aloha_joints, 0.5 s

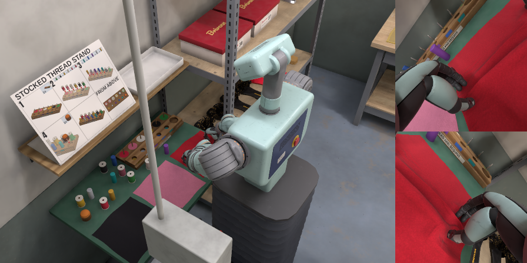R joints 3 15 -14 74 20 -44 23, 418 -254 12, 0 0 -100, 100 5 0, 28, tips 13 20 104, 18 60 105, 3 60 105. L joints 43 -12 -86 33 20 -59 113, 409 -74 12, 0 0 -100, -100 -5 0, 25, tips 13 -21 104, 18 -59 105, 3 -58 105. Torso joints 441. Base. Camera -454 912 1544, 45 -55 -71, -79 -62 -2
[0.751, -0.201, -1.503, 0.582, 0.356, -1.025, 1.968, 0.31, 0.013, -0.021, 0.104, 0.018, -0.059, 0.105, 0.003, -0.058, 0.105, 0.060, 0.259, -0.242, 1.294, 0.345, -0.764, 0.406, 0.34, 0.013, 0.020, 0.104, 0.018, 0.060, 0.105, 0.003, 0.060, 0.105, 0.441, 0.000, 0.000, 0.000]

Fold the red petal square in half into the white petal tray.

[0.750, -0.205, -1.506, 0.568, 0.355, -1.014, 1.966, 0.00, 0.015, -0.043, 0.098, 0.017, -0.045, 0.101, 0.003, -0.052, 0.103, 0.062, 0.259, -0.243, 1.286, 0.345, -0.759, 0.404, 0.00, 0.016, 0.053, 0.091, 0.017, 0.039, 0.098, 0.003, 0.048, 0.101, 0.441, 0.000, 0.000, 0.000]
